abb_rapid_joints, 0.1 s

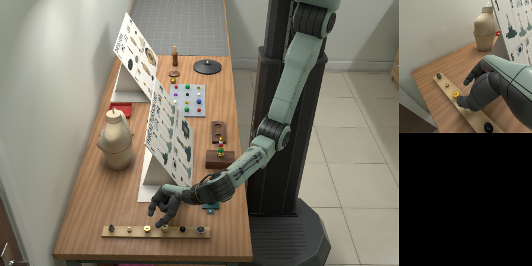R joints 36 24 74 -50 -84 129, 486 -525 58, 30 -57 -77, -88 -47 0, 19, tips 19 29 148, 20 83 150, 8 52 88, -13 49 79. Torso joints 649. Base. Camera 1485 -431 1163, -79 3 -61, 3 100 2
MoveAbsJ [36.4,24.4,74.2,-50.3,-83.8,128.7], vmax, fine, tool0;
g_MoveTo 19.4;
Set_thumb [19.2,29.2,148.5];
Set_index [20.0,83.5,150.3];
Set_middle [8.1,51.9,88.1];
Set_ring [-13.4,48.5,79.5];
Set_torso [648.6];
Set_base [0.0,0.0,0.0];

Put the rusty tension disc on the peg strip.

MoveAbsJ [34.7,18.1,85.7,-50.3,-88.0,125.4], vmax, fine, tool0;
g_MoveTo 19.5;
Set_thumb [19.4,29.8,148.5];
Set_index [19.9,83.1,150.2];
Set_middle [8.0,52.2,88.4];
Set_ring [-13.4,48.5,79.6];
Set_base [-0.1,0.0,0.0];
